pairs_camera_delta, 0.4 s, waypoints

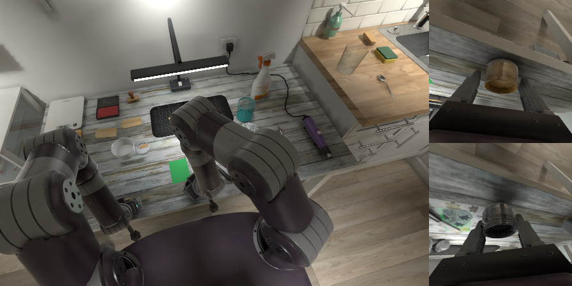R -91 166 867, -36 17 92, -70 59 -39, 59. L -330 240 843, -21 8 97, -91 35 -23, 76. Camera 869, 0 -54 -84

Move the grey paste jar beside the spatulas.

R: position x=+134 y=-28 z=+4 rotation rx=-0.1 ry=+12.8 rz=+19.0 grip=-5 | L: position x=+2 y=-81 z=-61 rotation rx=+13.0 ry=-2.0 rz=-2.1
